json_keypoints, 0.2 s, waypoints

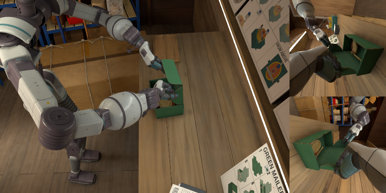R 711 -124 182, 76 29 -58, -34 94 3, 0, tips 23 46 152, 25 65 154, 9 56 78. L 653 94 180, 82 8 -57, -14 99 -5, 0, tips 22 -46 153, 33 -63 154, 8 -68 152. Base. Camera 693 -1173 1278, -9 68 -73, 100 7 -5
{"right": {"points": [619.9, -159.1, 251.2, 714.7, -133.3, 181.6, 707.9, -114.5, 182.3], "thumb": [23.0, 46.5, 152.3], "index": [25.1, 64.7, 154.2], "middle": [8.6, 56.0, 78.5]}, "left": {"points": [555.0, 83.6, 248.4, 651.5, 103.6, 179.2, 654.3, 83.8, 180.3], "thumb": [22.3, -45.9, 152.7], "index": [33.0, -63.2, 154.0], "middle": [8.1, -67.9, 152.4]}, "base": [0.0, 0.0, 0.000]}

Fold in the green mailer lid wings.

{"right": {"points": [608.1, -138.0, 246.0, 708.7, -123.3, 181.5, 704.1, -103.8, 181.9], "thumb": [24.2, 60.7, 147.3], "index": [27.0, 53.1, 150.2], "middle": [8.6, 56.0, 78.4]}, "left": {"points": [555.0, 58.3, 243.1, 650.2, 92.6, 178.0, 655.6, 73.3, 178.7], "thumb": [23.5, -59.3, 148.4], "index": [31.4, -56.1, 151.2], "middle": [8.0, -67.3, 152.1]}, "base": [-0.5, 0.0, 0.000]}
